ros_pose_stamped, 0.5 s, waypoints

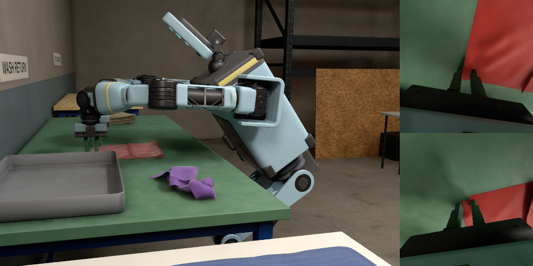R 639 -122 14, 0 0 -100, -100 0 0, 21. L 648 108 14, 0 -1 -100, -100 0 0, 19. Base. Camera 581 1567 339, -22 -96 -17, -97 22 1
right_pose: {position: {x: 0.6392, y: -0.1223, z: 0.0136}, orientation: {x: -0.705, y: 0.709, z: -0.003, w: 0.000}}
right_gripper: {position: 0.0211}
left_pose: {position: {x: 0.6478, y: 0.1076, z: 0.0135}, orientation: {x: 0.707, y: -0.707, z: 0.002, w: 0.004}}
left_gripper: {position: 0.0194}
base: {forward: 0.0000, left: 0.0000, turn_left: 0.000}

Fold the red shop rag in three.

right_pose: {position: {x: 0.6317, y: -0.1223, z: 0.0086}, orientation: {x: -0.705, y: 0.709, z: -0.003, w: 0.002}}
right_gripper: {position: 0.0023}
left_pose: {position: {x: 0.6410, y: 0.1082, z: 0.0096}, orientation: {x: 0.707, y: -0.707, z: 0.004, w: 0.003}}
left_gripper: {position: 0.0023}
base: {forward: 0.0001, left: 0.0000, turn_left: 0.000}
